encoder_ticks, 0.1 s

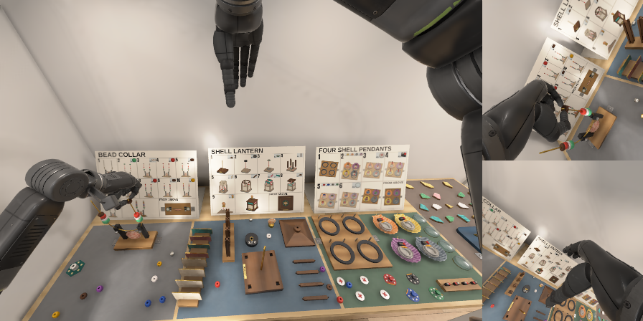R joints 128 14 -79 83 -91 102 -112, 437 0 579, 0 0 -100, 100 0 0, 96, tips 15 -12 123, 21 106 124, 4 106 125, -13 107 122, -28 104 102. L joints 30 51 -13 115 50 -86 -1, 471 335 235, 10 21 -97, -90 43 0, 4, tips 18 -33 106, 18 -59 108, 7 -45 64, -10 -41 58, -22 -41 52. Torso joints 349. Base. Head -3 36. Camera 83 -2 676, 80 -4 -60, -5 -100 0
3504,2211,1155,2989,1013,3205,777,96,15,-12,123,21,106,124,4,106,125,-13,107,122,-28,104,102,2387,2629,1901,3359,2613,1074,2034,4,18,-33,106,18,-59,108,7,-45,64,-10,-41,58,-22,-41,52,349,0,0,2048,2014,2463

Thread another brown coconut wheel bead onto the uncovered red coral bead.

3504,2211,1155,2989,1013,3205,777,96,15,-12,123,21,106,124,4,106,125,-13,107,122,-28,104,102,2381,2629,1901,3359,2609,1080,2034,0,18,-37,105,19,-55,106,7,-45,64,-11,-41,57,-21,-40,52,349,0,0,2048,2014,2463
